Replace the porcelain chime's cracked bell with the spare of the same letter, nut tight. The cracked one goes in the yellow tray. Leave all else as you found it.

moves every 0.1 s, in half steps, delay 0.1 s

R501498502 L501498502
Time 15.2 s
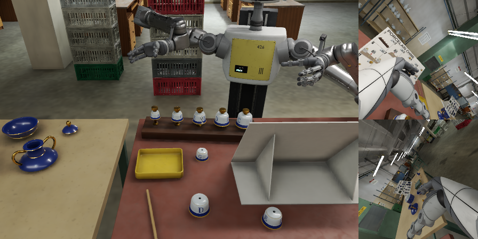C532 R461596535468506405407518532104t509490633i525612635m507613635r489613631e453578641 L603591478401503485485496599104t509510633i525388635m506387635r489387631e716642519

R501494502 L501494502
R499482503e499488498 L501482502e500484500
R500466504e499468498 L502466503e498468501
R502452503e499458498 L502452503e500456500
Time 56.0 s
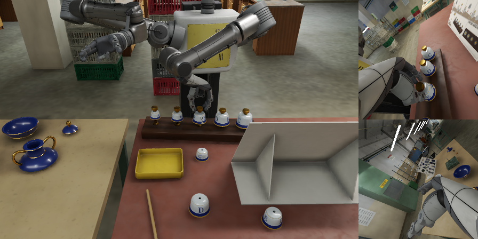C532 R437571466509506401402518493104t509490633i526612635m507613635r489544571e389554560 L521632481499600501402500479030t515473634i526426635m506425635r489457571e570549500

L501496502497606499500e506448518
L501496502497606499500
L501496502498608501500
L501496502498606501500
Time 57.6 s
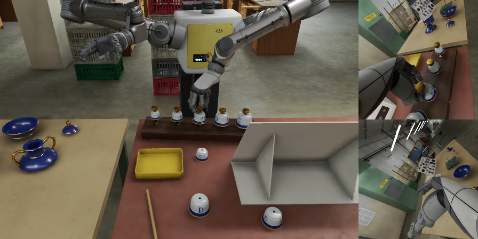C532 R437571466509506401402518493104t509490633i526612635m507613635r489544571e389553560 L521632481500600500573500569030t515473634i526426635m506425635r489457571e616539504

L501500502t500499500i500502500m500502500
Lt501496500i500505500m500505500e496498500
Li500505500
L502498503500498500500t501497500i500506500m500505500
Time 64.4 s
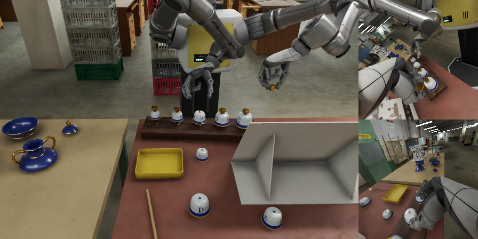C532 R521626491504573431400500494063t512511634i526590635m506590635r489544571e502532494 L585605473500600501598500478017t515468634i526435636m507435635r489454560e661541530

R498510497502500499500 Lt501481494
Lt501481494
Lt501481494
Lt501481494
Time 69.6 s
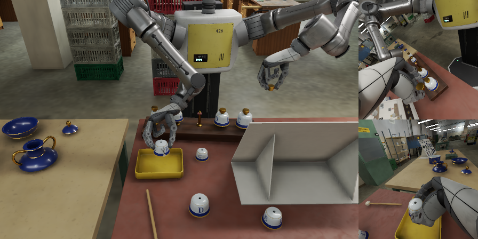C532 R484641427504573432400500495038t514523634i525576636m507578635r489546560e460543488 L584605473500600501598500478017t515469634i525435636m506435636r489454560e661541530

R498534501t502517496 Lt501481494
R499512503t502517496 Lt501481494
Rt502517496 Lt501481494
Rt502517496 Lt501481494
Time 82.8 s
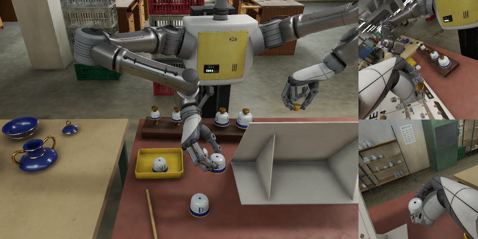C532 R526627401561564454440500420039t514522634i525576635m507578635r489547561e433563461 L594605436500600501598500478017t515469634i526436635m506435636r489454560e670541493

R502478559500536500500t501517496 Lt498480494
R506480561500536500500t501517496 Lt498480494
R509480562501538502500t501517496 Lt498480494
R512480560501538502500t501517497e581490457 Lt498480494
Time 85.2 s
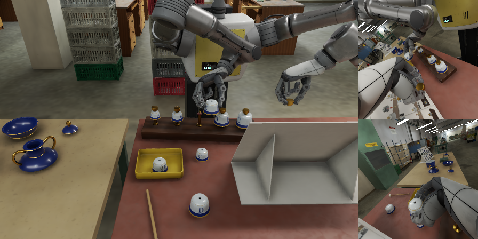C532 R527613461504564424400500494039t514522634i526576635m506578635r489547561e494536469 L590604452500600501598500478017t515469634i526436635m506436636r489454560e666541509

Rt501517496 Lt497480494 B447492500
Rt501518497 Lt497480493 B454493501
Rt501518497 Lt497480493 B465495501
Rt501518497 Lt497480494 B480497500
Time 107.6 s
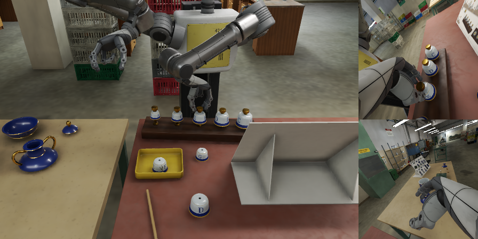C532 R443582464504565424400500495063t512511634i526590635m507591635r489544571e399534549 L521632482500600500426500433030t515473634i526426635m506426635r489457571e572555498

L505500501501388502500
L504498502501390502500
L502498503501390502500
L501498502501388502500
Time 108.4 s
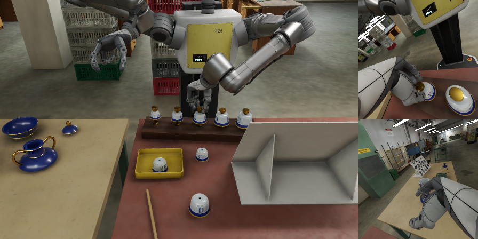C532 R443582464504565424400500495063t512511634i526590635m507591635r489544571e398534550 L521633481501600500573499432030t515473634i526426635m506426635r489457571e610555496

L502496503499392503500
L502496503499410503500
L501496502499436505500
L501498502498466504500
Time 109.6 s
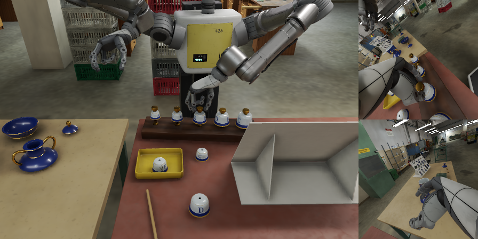C532 R443582464504565424400500495063t512511634i526590635m507591635r489544571e398534550 L521632481500600500600500497024t515470634i526429635m506430635r489457571e618542503

L501498502500502500500t500497500i500504500m501505500
Lt500502500i500504500m500505500
L501498502500506500500i500504500m500500499
L502500503500512500500t500496499i500501499m500503498
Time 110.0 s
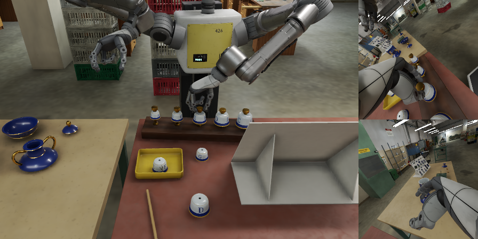C532 R443582464504565424400500495063t512511634i526590635m507591635r489544571e398534550 L521632481500600500600500494022t515471634i526433635m507433636r489457571e618542503

L504500502500522500500t501484496i499506498m499508497r500499498
L504498502500540500500t502479494i498508497m499511496r500500497
L502498503500560500500t501481494i498509497r500500497
L501498502500582500500t501480494i498510497m500512495r500500497
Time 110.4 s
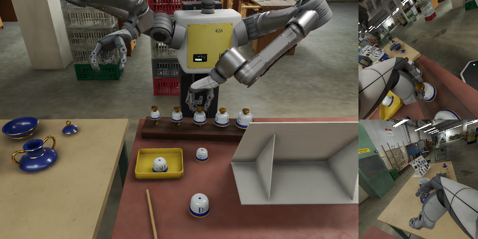C532 R443582464504565424400500495063t512511634i526590635m507591635r489544571e398534550 L521632481500600500594500466017t516467633i525433635m506434635r489457568e617550500

L501498502500600500500t502477492i498512496m500513494r500500497
L501498502500608500500t502475491i498513496m500514494r500500497
L501498502499608498500t502475491r500499497
L502500503499608498500t502475491r500499497
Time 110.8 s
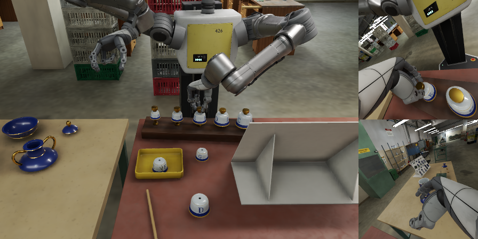C532 R443582464504565424400500495063t512511634i526590635m507591635r489544571e398534550 L521632481499600500542500409017t516467634i526433635m507434635r489456564e602560494

L502500503499608498500t501475491m499515493r500499497
L501498502498610497500t502475491e390498506
L501498502498610497500t501475491r500499498
L502500503498610497500t501475491
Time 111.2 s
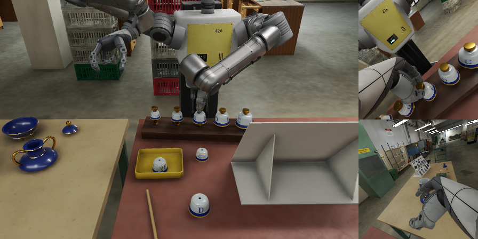C532 R443582464504565424400500495063t512511634i526590635m507591635r489544571e399534549 L521632481499600501463500407017t516467634i526434635m507434635r489455561e581560495

L502500503496608498500t501475491r500498499
L501498502497608499500t501474491m499514494e443462522
L501498502499610498500t501474491
L501500502496610498500t501475491
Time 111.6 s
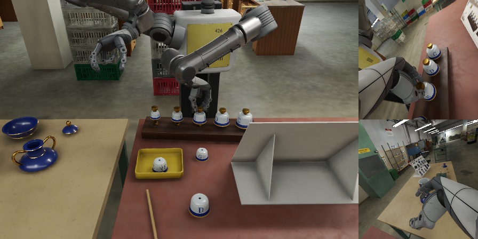C532 R443582464504565424400500495063t512511634i526590635m507591635r489544571e399534549 L521632481499600501407500464017t516467634i526434635m507434635r489453560e570553499

L501500502497610499500t501475491
L501498502498610501500t501475491i498512496
L501500502498610501500t501475491
L501500502498608501500t501475491e533450513
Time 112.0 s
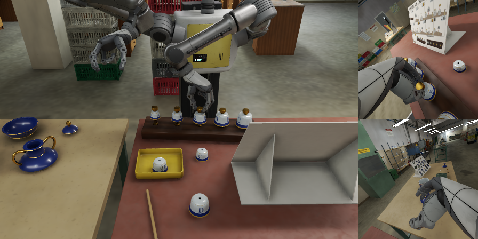C532 R443582464504565424400500495063t512511634i526590635m507591635r489544571e399534549 L521632481500600501410500544017t516467634i526434635m506434635r489453560e573543502

L501498502498608501500t501475491
L501498502498610501500t501474491
L501500502500610500500t500475491
L501500502500608500500t500474491i498511496
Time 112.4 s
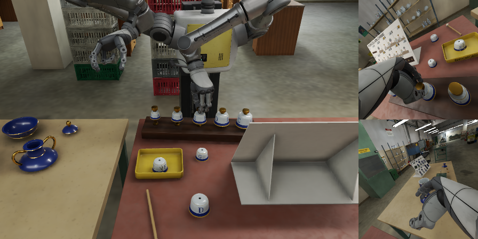C532 R443582464504565424400500495063t512511634i526590635m507591635r489544571e399534549 L521632481500600500472500596017t516467634i526434635m506435635r489453560e586535503

L501498502500608500500t500474491
L502500503501608502500t500474491e607510500
L502500503501604502500t500474490
L502500503501586502500t500474490
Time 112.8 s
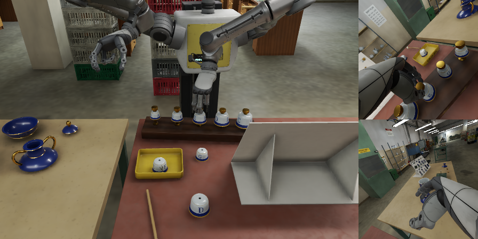C532 R443582464504565424400500495063t512511634i526590635m507591635r489544571e398534550 L521632481501600500550499587017t516467634i525434635m506435635r489453560e607536504

L502500503502562503500t500474490
L501498502502532503500t500475491e528512500
L501500502501510502500t500475491m500514493
Lt499478492i498510496m500512494
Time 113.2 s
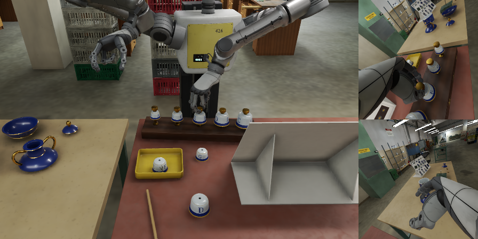C532 R443582464504565424400500495063t512511634i526590635m507591635r489544571e398534550 L521632481500600500573500568017t516467634i525434635m507435635r489453560e614538504

Lt498481494i499508497m500510495
Lt499485495i499506498m499509496
Lt499494499i500502500m500503499
L502498503500498500500t500499500i499500500m500500501
L502498503500494500500t500501500i500499500m500499500
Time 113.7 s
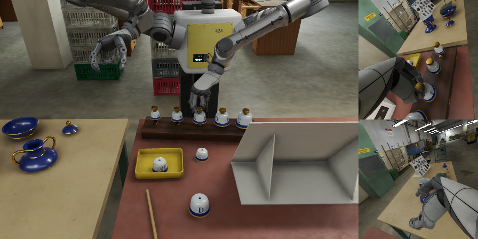C532 R443582464504565424400500495063t512511634i526590635m507591635r489544571e398534550 L521632481500600500573500569019t515469634i526433635m507433636r489453560e614538504

L502500503500488500500
L502500503500468500500i500499500m500499500
L502500503500444500500t500502500i500497500m500497500
L499498503500418500500t499505500i499494500m500493500r500502503
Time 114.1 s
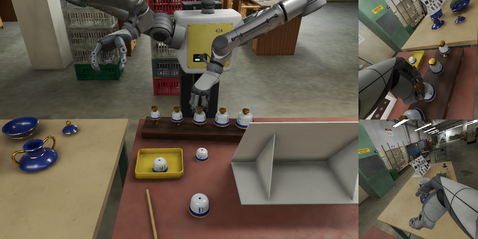C532 R443582464504565424400500495063t512511634i526590635m507591635r489544571e398534550 L521633481500600501554499584023t515470634i526431635m507431636r489453560e610536504

L501498502499398498500t499504500i500494500m500493499r500503507e400486496
L501498502497390499500t500501500i500497500m500496500r500503507
L499498503497388499500m501500500r500501506
L501498502498388497500m500501500r500500504
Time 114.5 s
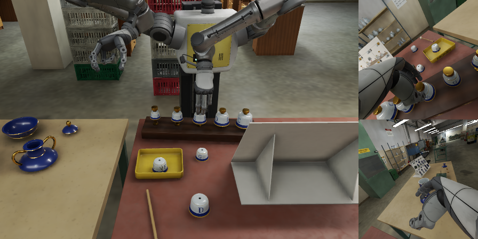C532 R443582464504565424400500495063t512511634i526590635m507591635r489544571e398534550 L521632481498600500478499598032t515473634i526425635m507425635r489456568e589535503

L502498503500388496500r500500503e407524499
L502498503501388497500
L499498503499390498500
L502500503502390499500
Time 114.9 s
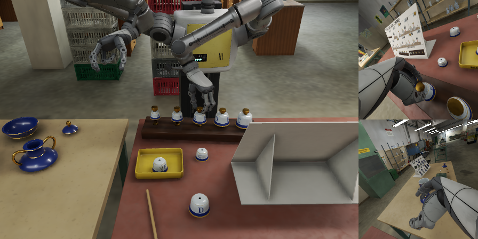C532 R443582464504565424400500495063t512511634i526590635m507591635r489544571e399534549 L521632481500600500413500549031t515473634i526426635m507426635r489456571e574541502

L502500503502388499500
L501500502500388500500
L501500502500390500500e494552485
L504500502500390500500
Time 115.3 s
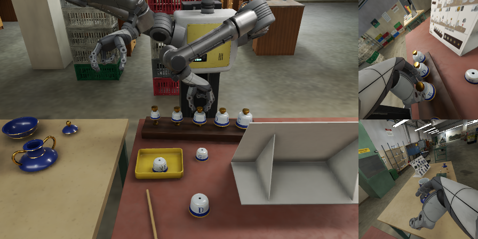C532 R443582464504565424400500495063t512511634i526590635m507591635r489544571e399534549 L521632481500600500405500469031t515473634i526426635m507426635r489456571e570552499

L502498503500388500500
L504498502501388502500
L503498501501388502500
L503498501501388502500e573522485
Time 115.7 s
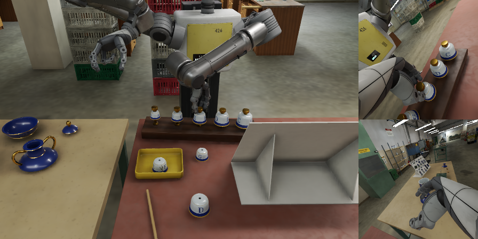C532 R443582464504565424400500495063t512511634i526590635m507591635r489544571e399534549 L521632481501600499459500409031t515473634i526426635m507426635r489456571e579560495

L503498501501388502500
L504498502502388503500
L504498502500388504500
L504496502499388503500e607480512
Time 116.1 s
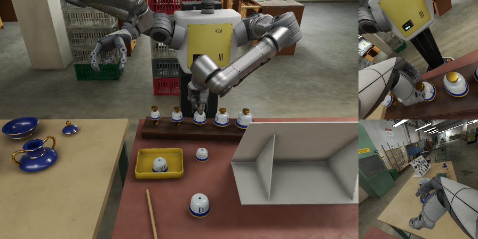C532 R443582464504565424400500495063t512511634i526590635m507591635r489544571e398534550 L521633481501600499540499408031t515473634i526426635m507426635r489456571e600561494

L502496503500388504500
L501496502500388504500
L501496502500392504500
L501496502500412504500
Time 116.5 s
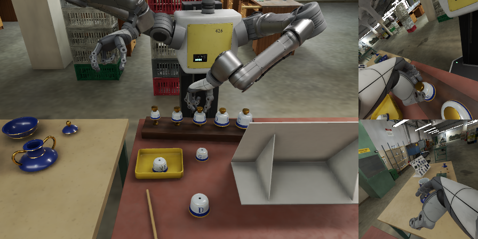C532 R443582464504565424400500495063t512511634i526590635m507591635r489544571e398534550 L521633481502600500594499467031t515473634i526426635m507426635r489456571e617551499

L504496502499436503500
L503496501499464503500
hold
L503498501498498501500
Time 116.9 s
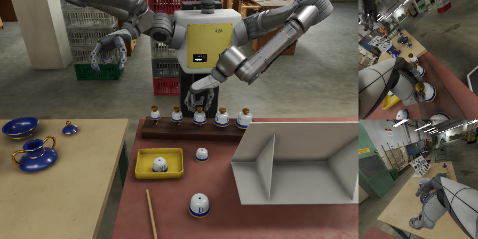C532 R443582464504565424400500495063t512511634i526590635m507591635r489544571e398534550 L521632481500600501600500497031t515473634i526426635m507426635r489456571e619543503

hold
hold
L500498504t500499500i500501500m500501500
Lt501496500i500504500m500505500
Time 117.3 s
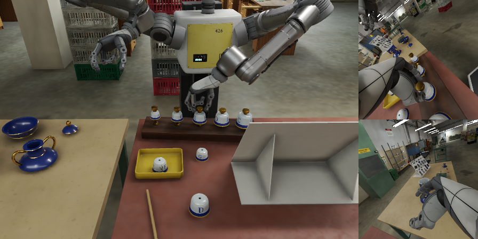C532 R443582464504565424400500495063t512511634i526590635m507591635r489544571e398534550 L521632481500600500600500497030t515472634i526426635m507426635r489456571e619543503

L499498503500502500500
L501498502t501496500i500504500m500505500
L502498503500502500500t500501500i500504500m500505500
L502498503500506500500i500504500m500505500
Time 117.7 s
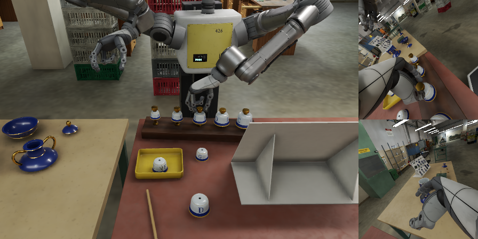C532 R443582464504565424400500495063t512511634i526590635m507591635r489544571e398534550 L521632481500600500600500496022t515470634i526431635m507432635r489456571e619543503

L502500503500512500500i500504500m501500500
L501500502500522500500i500505500m500499499
L504500502500540500500t500495499i500502499m500503498
L504498502500560500500t501484496i499506497m499509497r500500498
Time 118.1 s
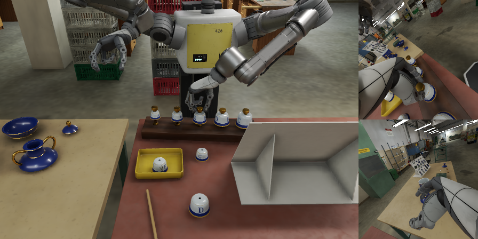C532 R443582464504565424400500495063t512511634i526590635m507591635r489544571e398534550 L521632482500600500597500477021t515470634i526434636m507433635r489456571e619549500

L503498501500582500500t502475492i498511496m499513495r500500497
L501500502500600500500t502474491i497513495m499515494r500500497
L501498502500606500500t502475491i497514495r500500497
L501498502500608500500t502475491m500515494r500500497
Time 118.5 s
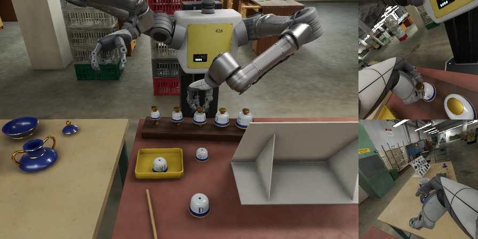C532 R443582464504565424400500495063t512511634i526590635m507591635r489544571e398534550 L521632482499600500560500420017t516467633i525434635m506434635r489456567e608560495

L498500501499610498500t502475491r500500497e385518489
L498500501499610498500t502475491r500499497
L499498503498610497500t502475491r500499497
L499500503498610497500t501475491r500499497
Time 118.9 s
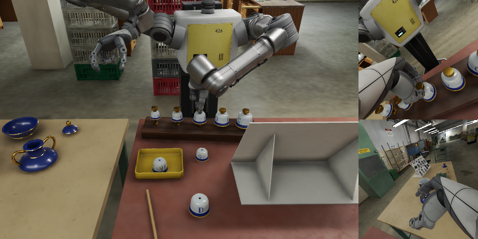C532 R443582464504565424400500495063t512511634i526590635m507591635r489544571e398534550 L521632481498600501482500402017t516467634i525435635m506434635r489455563e586562494

L499500503498610497500t501475491i498513496
L499498503496608498500t501475491r500499498e426468520
L499500503497610499500t501475491
L499500503497610499500t501475491r500498499
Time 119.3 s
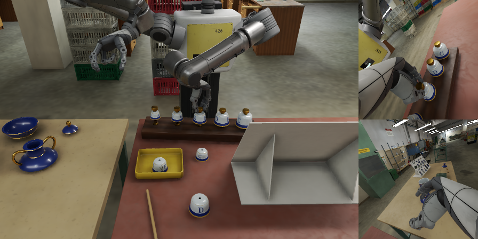C532 R443582464504565424400500495063t512511634i526590635m507591635r489544571e399534550 L521632481499600501416500446017t516467634i526435635m506434635r489454560e572556498

L499500503497610499500t501475491
L500500504497610499500t501475491
L500500504497610499500t501475491
L500500504497610499500t501475491e518450515
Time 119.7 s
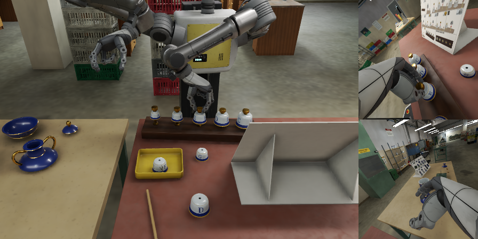C532 R443582464504565424400500495063t512511634i526590635m507591635r489544571e399534550 L521633481500600501403500524017t516467634i526435635m506434635r489453560e572546501

L500500504500610500500t501475491m499515493
L502500503500610500500t501475491i498512495
L502500503498610501500t500475491m500515493
L502500503499610503500t500475491
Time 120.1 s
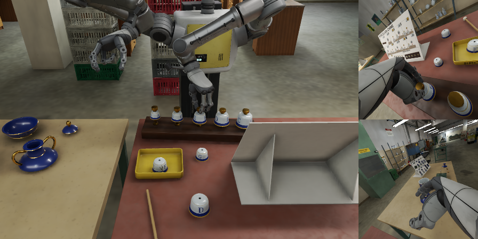C532 R443582464504565424400500495063t512511634i526590635m507591635r489544571e398534550 L521633481501600500452500588017t516468634i526435635m506435635r489453560e582537503

L502500503501610502500t500475491e591484500
L502500503501612502500t500475491
L502500503499610503500t500474490i497511496
L503500505499606503500t500474490
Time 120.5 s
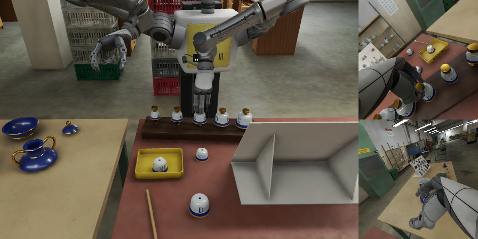C532 R443582464504565424400500495063t512511634i526590635m507591635r489544571e398534550 L521633481501600500531499595017t516468634i526435635m507435635r489453560e603536503

L503500505499588503500t500474490e577516506
L502498503501564502500t500475491
L502498503501536502500t500475491
Lt500475491
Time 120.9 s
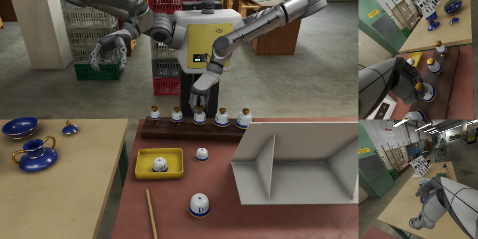C532 R443582464504565424400500495063t512511634i526590635m507591635r489544571e398535550 L521633481501600500572499569017t516468634i525435635m507435635r489453560e614538504

Lt500474491
Lt499482495i499508498m499511495
Lt499487496i499505498m499508496
Lt499495499i500502499m500503499
Lt500500499i499500500m501500500
L504498502500496500500t500501500m501500500
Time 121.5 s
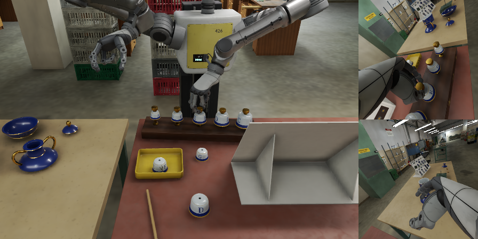C532 R443582464504565424400500495063t512511634i526590635m507591635r489544571e398534550 L521633481501600500573500569019t515469634i526434635m507433635r489453560e615539504

L504500502500488500500i499500500m500500499
L502500503500466500500t500501500i500500499m500500499
L502500503500444500500t500502500i500498499m500498500
L500500504500420500500t499504500i500495500m500493500r500502503
